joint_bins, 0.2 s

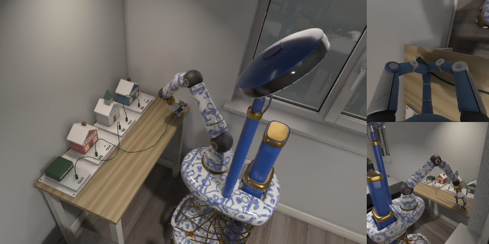R joints 24 44 0 99 -50 47 -54, 459 -323 44, -19 -52 -83, 30 78 -55, 2, tips 0 -9 129, 8 2 132, -9 2 132. Torso joints 515. Base. Camera -133 962 1277, 29 -67 -68, -88 -47 9

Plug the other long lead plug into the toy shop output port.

135 121 134 125 143 128 129 0 128 130 127 127 127 127 129 127 127 128 128 128 128
